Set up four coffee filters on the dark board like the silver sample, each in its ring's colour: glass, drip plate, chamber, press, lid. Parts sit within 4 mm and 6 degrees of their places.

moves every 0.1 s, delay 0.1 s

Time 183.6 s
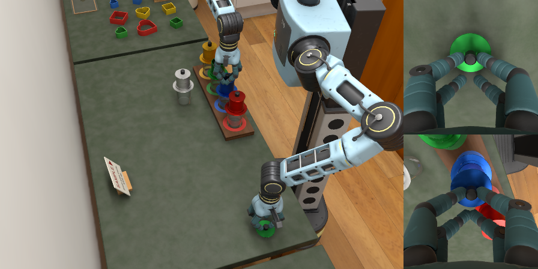C548 R529736532500600500598500480010t518488630i519514630m481504630r481494630e513669606 L554773411500600500403500478014t519514631i519485631m481488631r481510631e612668411

Lm500505500r500495500
Lm500505500
Lt500498499i500503499m500503498r500496498
Rt500505498i500490496m500491495r500509495 Lt500493498i500511497m500510495r500489495
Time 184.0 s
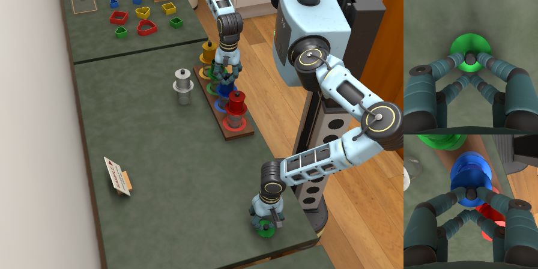C548 R529736532500600500598500480011t518487630i519514630m481505631r481493631e513669606 L554773411500600500403500478012t519514630i519486630m481493631r481505631e612668411

Rt500499500i500500501m500501500r500501500 Lt500488496i500518493m500516491r500483490
Rt500498500i500502500m500502500r500498500 L501499501t500488495i500519492m500518490r500482489
Rt500496500i500504500m500504500r500496500 L501498501t500488495
R501497501t500492500i500509500m500513500r500488500 L497495505r500483490
R501493501t500492500i500511500m500513500r500488500 L490489513
R500488503t500496500i500507500m500511500 L480483525
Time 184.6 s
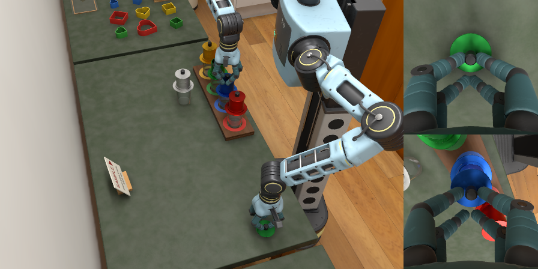C548 R529736532500600500598500480023t518481630i519520631m481513631r481486631e513668606 L553772411500600500403500478010t519513630i519486630m481493630r481504630e612668411

R497484506i500499500 L471478538
R492483513 L466476548
R486484521 L464476554
R481486528 L465476558
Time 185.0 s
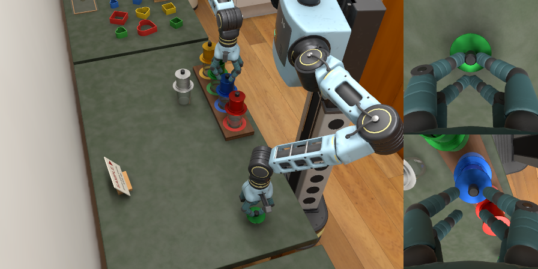C548 R527731535500600500598500480027t518478630i519522631m481521631r481479631e515666611 L544765423500600500403500478010t519513630i519486630m481493630r481504630e606671408

R478489532 L467476560
R477491534 L469476561
R476493534 L471477561
R476494534e517499531 L473477562
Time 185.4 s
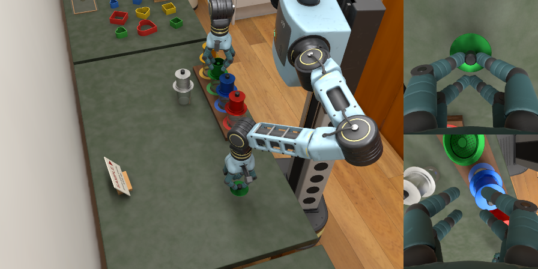C548 R520727545500600500598500480027t518478630i519521631m481521631r481479631e520666623 L532758443500600500403500478010t519513630i519486630m481493630r481504630e590677404

R476495534 L475477563
R476496535 L477477564
R476497535 L479478565e429515516
R476497535 L482478566e428511523
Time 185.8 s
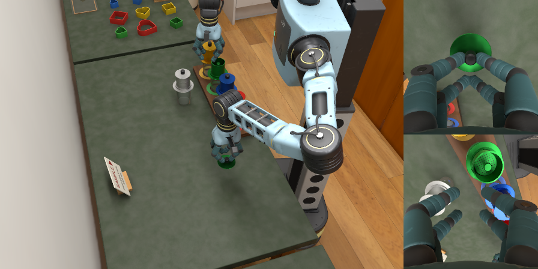C548 R511726556500600500598500480026t518478630i519521631m481521631r481479631e526667632 L523750464500600500403500478010t519513630i519486630m481493630r481504630e568684406

R476497535 L484478567e428507530
R477497535 L486478567
R477497534 L488478568
R477498534 L490478568501501500500
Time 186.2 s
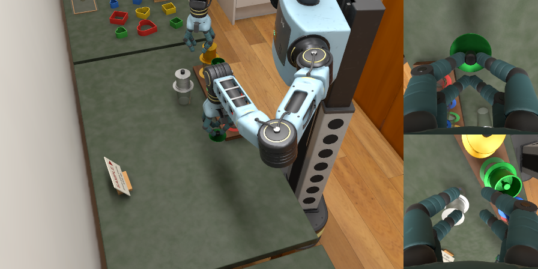C548 R503725567500600500598500480026t518478630i519521631m481521631r481479631e532668639 L517743486500600499403500478010t519513630i519486630m481493630r481504630e545686418

R476498534 L493479568
R476499534 L495479569
R476499534 L498479569
R477499534 L500480569
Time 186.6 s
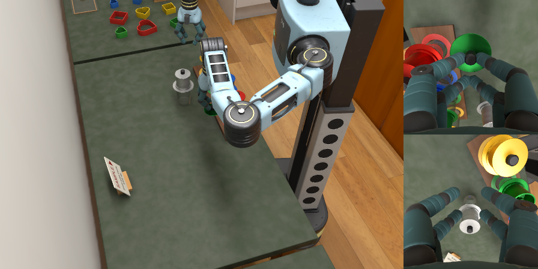C548 R494724578500600500598499480026t518478630i519521631m481521631r481479631e536670644 L514736508500600500402500478010t519513630i519486630m481493630r481504630e527686437

R477500534 L502481569
R477500533e507499505 L504482569
R476501533 L507483569
R476503533 L510485569
